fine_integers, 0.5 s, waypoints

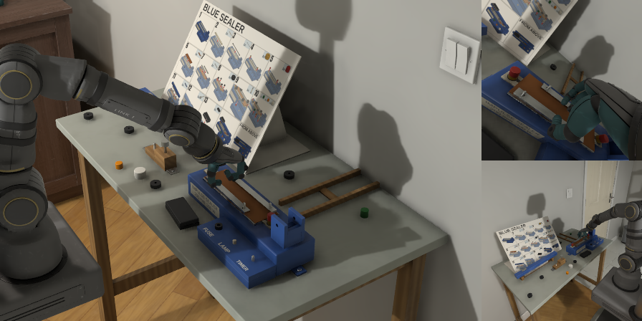R 462 -114 87, 1 9 -100, 100 -8 0, 13, tips 14 22 90, 14 57 92, 5 36 62. Base. Camera -245 -1283 1018, 45 71 -54, 84 -54 0
46161,-11406,8684,-22603,-20859,-1021,1256,1364,2164,9026,1430,5730,9155,532,3630,6206,0,0,0

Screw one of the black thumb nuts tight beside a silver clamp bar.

46070,-11437,9345,-22604,-20837,-1022,1860,1464,1664,9726,1330,6430,9955,432,3730,7206,-4,-21,1
